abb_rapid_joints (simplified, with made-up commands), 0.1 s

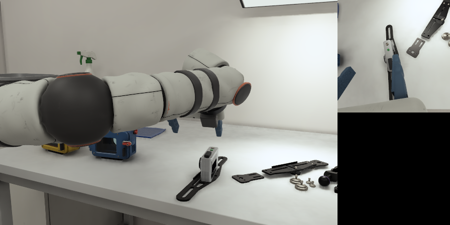R joints 0 97 69 -59 53 -35, 498 -482 134, 71 8 -69, 12 -99 0, 96. Torso joints 590. Camera -174 -678 298, 89 42 -17, 43 -90 0
MoveAbsJ [0.3,97.2,69.1,-59.0,52.8,-35.3], v10, fine, tool0;
g_MoveTo 96.0;
Set_torso [589.7];

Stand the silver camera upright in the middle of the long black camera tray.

Stop;
